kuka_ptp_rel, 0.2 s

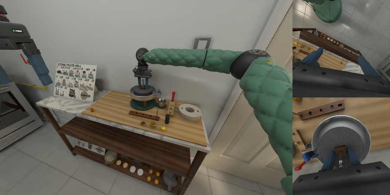R joints 107 19 -96 88 -74 89 -98, 798 72 152, -1 0 -100, 24 97 0, 40. L joints 156 74 -108 135 136 -110 66, 376 347 354, 0 0 -100, 0 100 0, 110. Torso joints 443. Camera 150 10 446, 86 5 -51, 6 -100 0

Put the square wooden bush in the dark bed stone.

R: PTP_REL {A1 0.97, A2 0.14, A3 1.02, A4 -0.25, A5 0.63, A6 0.86, A7 -0.08}
